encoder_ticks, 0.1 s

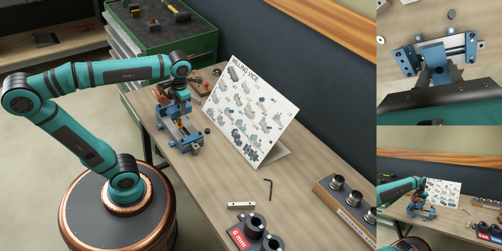R joints 12 -31 125 0 86 168, 336 -56 957, 0 0 -100, 1 -100 0, 40. Camera -142 -941 1842, 36 62 -70, 87 -50 1
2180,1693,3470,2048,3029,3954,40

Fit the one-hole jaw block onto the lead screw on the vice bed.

2185,1692,3474,2048,3027,3960,30
